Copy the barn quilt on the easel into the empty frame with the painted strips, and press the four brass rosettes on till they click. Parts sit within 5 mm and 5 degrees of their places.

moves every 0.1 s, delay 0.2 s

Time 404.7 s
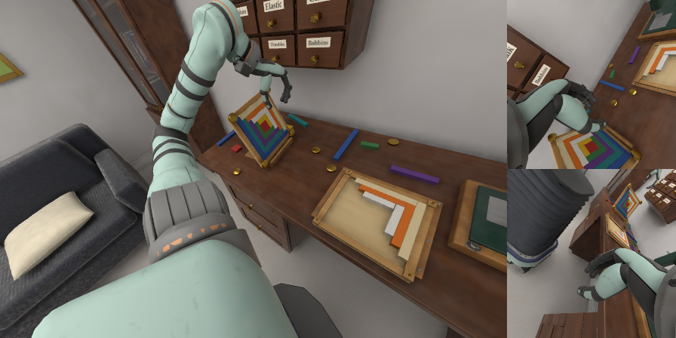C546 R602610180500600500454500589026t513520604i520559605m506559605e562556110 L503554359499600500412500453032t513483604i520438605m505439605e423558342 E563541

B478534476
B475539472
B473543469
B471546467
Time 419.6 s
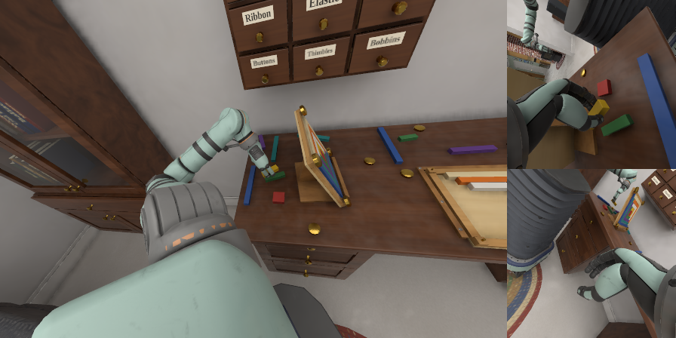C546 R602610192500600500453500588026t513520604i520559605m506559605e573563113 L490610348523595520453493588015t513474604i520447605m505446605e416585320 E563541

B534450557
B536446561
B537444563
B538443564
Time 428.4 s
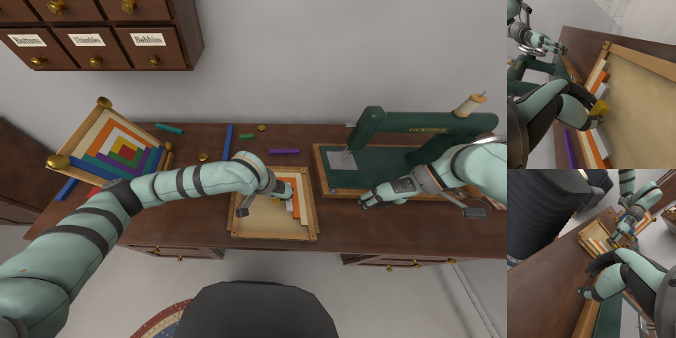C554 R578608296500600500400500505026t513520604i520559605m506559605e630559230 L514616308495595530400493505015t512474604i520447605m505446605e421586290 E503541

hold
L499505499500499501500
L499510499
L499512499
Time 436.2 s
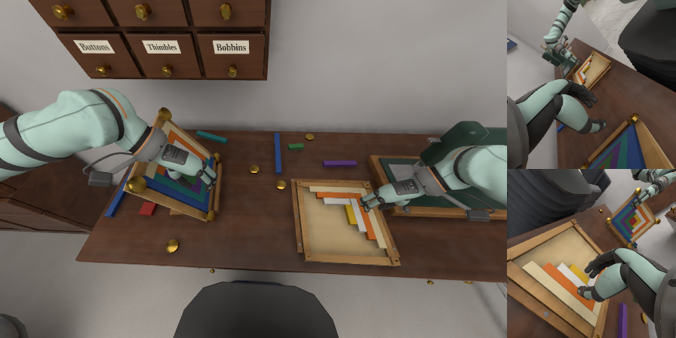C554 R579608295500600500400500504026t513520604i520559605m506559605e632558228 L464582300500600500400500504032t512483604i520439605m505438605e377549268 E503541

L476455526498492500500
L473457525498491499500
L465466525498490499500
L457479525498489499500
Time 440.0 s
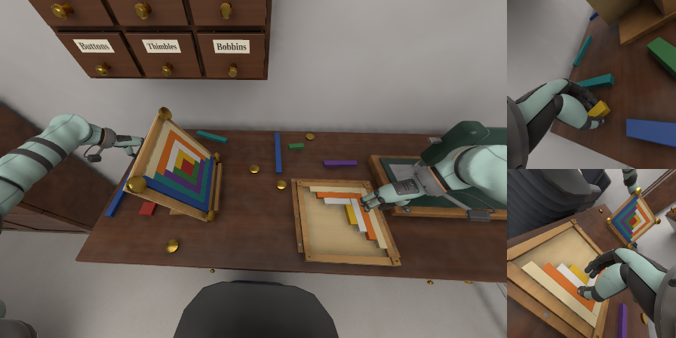C555 R579608295500600500400500504026t513520604i520559605m506559605e632558227 L394623352500600500422500438018t512476604i520445605m506445605e378566265 E503541

Lt501489497i499506499m500506498
Lt501500500i500503500m500501500
Lt500496499i500503499m500503499
Lt501490497i499507498m499506498
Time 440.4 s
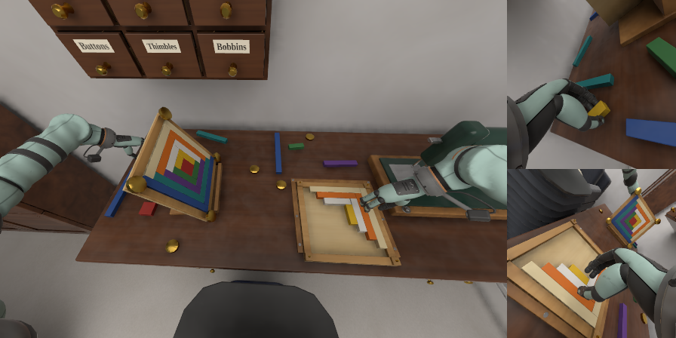C555 R579608295500600500400500504026t513520604i520559605m506559605e632558227 L394623352500600500422500438017t513476604i520446605m506447605e378565265 E503541

Lt501484495i499508497m499508497
hold
L500496497i499507498
L500489496
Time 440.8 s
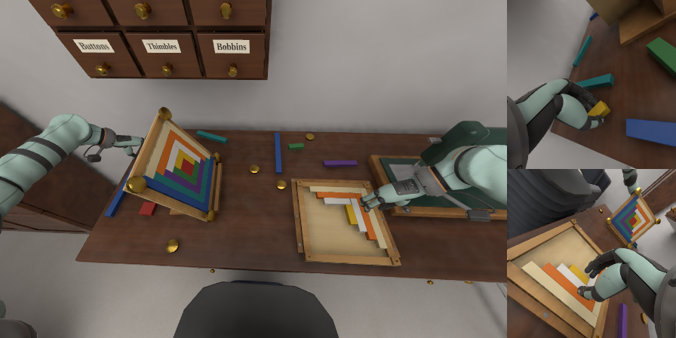C555 R579608295500600500400500504026t513520604i520559605m506559605e632558227 L394623352500600500422500438015t513476604i520448605m505448605e378565265 E503541

L500477493
L500463487
L502454479500501500500
L505451473500503500500
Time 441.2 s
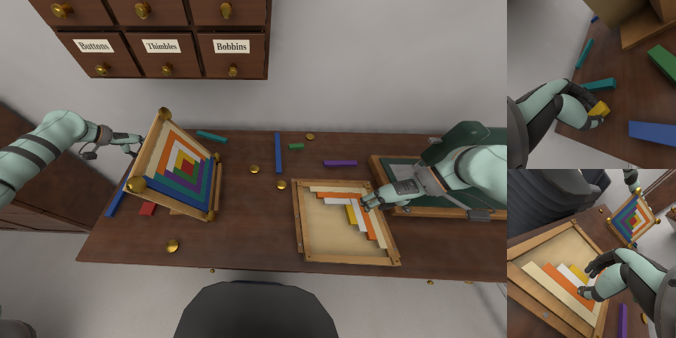C555 R579608295500600500400500504026t513520604i520559605m506559605e633558227 L394617351500600500422500438015t512475604i520448605m505448605e376562264 E503541

L510449470500504500500
L516451469499505500500e496473492
L522452472499506500500
L528452476499506500500
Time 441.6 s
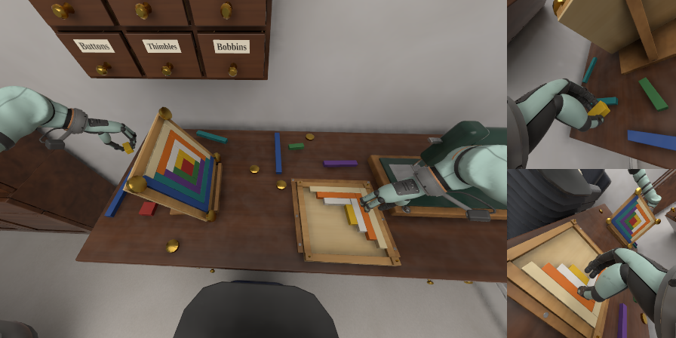C554 R579608295500600500400500504026t513520604i520559605m506559605e633558227 L398593340499600500419499442015t512475604i520448605m505448605e368544252 E503541

L533454481498505499500
L538457485499505499500
L541460488500504500500
L544463490499503500500
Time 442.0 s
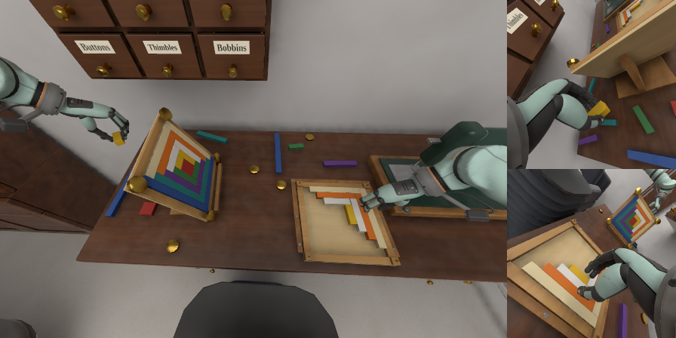C554 R579608295500600500400500504026t513520604i520559605m506559605e632558228 L409575332498600498415497448015t512475604i520448605m505448605e368536250 E503541

L547468491
L550475492
L552488492501499498500
L552506491501496498500
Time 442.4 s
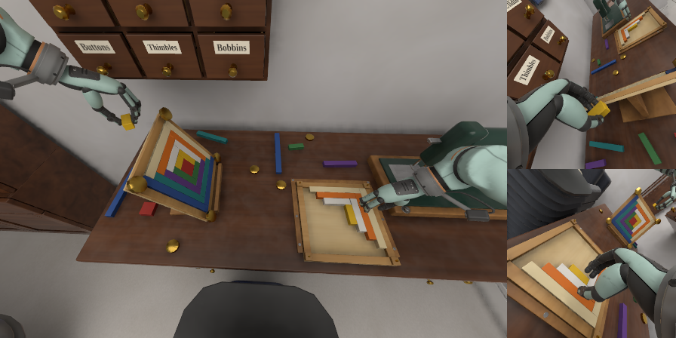C554 R579608295500600500400500504026t513520604i520559605m506559605e632558228 L429559328497600497412496452015t512475604i520448605m505448605e372534257 E503541

L546523490501494498500
L537538490501494498500
L530546489501494498500
L526547488501494498500
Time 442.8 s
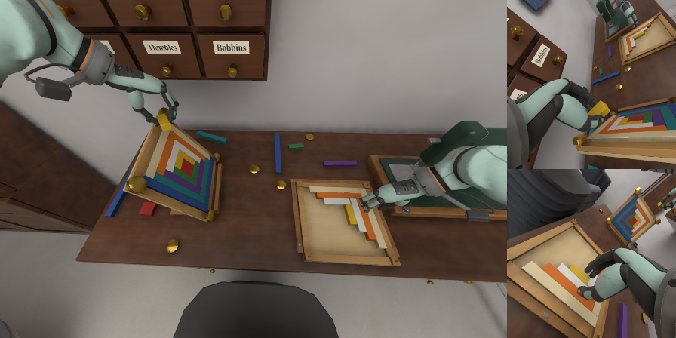C554 R579608295500600500400500504026t513520604i520559605m506559605e632558228 L451560325498600499415497447015t512475604i520448605m505448605e377536267 E503541

L523541488501495498500
L523529487501497499500
L520517488501498499500
L514507491
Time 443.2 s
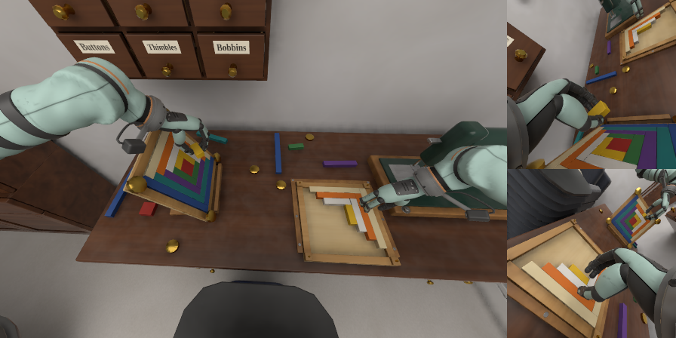C554 R579608295500600500400500504026t513520604i520559605m506559605e632558227 L465581320500600500420500440015t512475604i520448605m505448605e380547273 E503541

L507501494
L502500497
hold
hold
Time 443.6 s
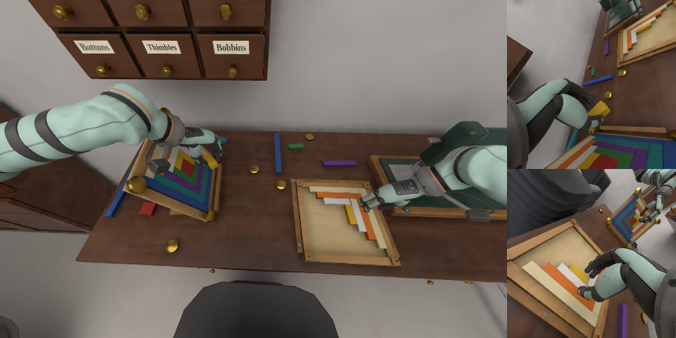C554 R579608295500600500400500504026t513520604i520559605m506559605e632558227 L470584317500600501421501439015t512475604i520448605m505448605e382549275 E503541

hold
hold
L500500498
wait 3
B497493493
B491482482
L504499497500500501500 B485470470
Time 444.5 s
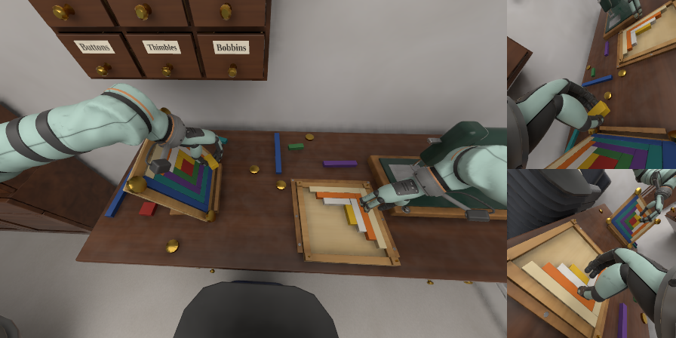C554 R579608295500600500400500504026t513520604i520559605m506559605e632558227 L470584317500600500421501439015t512475604i520448605m505448605e382549275 E503541

B481460459
B477453452
B474448447
B473447445
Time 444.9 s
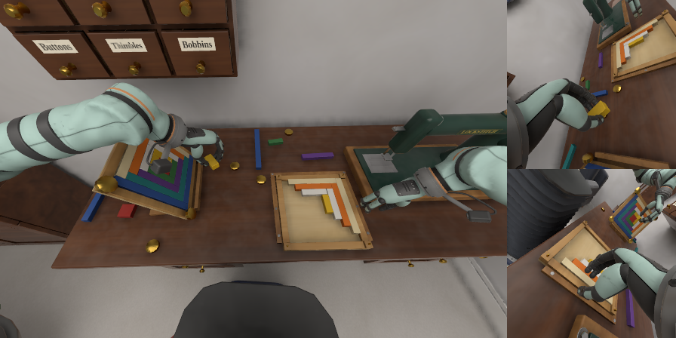C555 R580608294501600500400501504026t513520604i520559605m506559605e634558226 L471584317500600500421500439015t512475604i520448605m505448605e384548275 E503541

B474449447
Lt500486496i499508498 B476454453
B480462461
B486472470
